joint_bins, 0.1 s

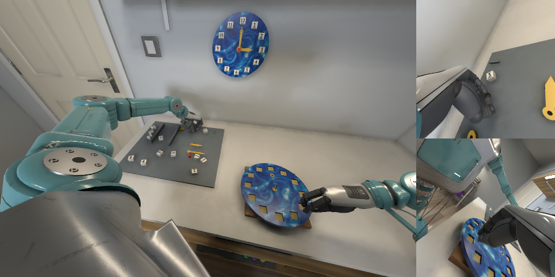R joints 79 16 -72 58 128 -87 -90, 486 -13 80, -24 33 -91, -53 74 41, 0, tips 15 41 124, 21 51 126, 4 50 125. L joints 64 79 -70 75 94 -37 -11, 526 564 18, 0 0 -100, -100 3 0, 4, tips 18 -32 107, 18 -57 108, 6 -44 74. Torso joints 239. Base. Head 47 41. Camera 154 62 502, 52 55 -66, 73 -68 0

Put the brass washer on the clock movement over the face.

128 128 128 128 128 128 128 0 128 128 128 128 128 128 128 128 128 133 133 131 146 115 120 146 0 128 128 128 128 128 128 128 128 128 128 128 128 128 128 128
